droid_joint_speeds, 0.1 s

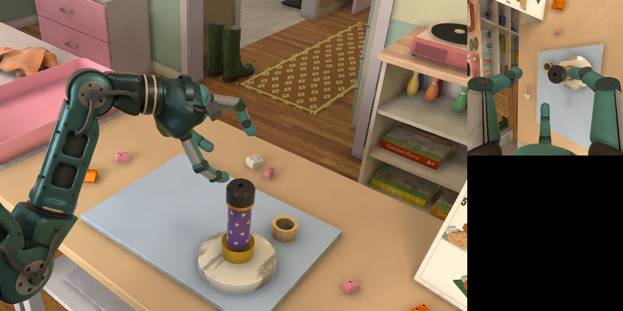R joints 18 10 136 -39 -73 -160, 433 -248 1047, 37 -53 -76, -44 62 -65, 86, tips 0 -51 152, 44 26 152, -44 26 153. Torso joints 668. Camera -255 -465 1519, 80 23 -56, 30 -95 3

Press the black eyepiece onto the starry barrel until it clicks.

done
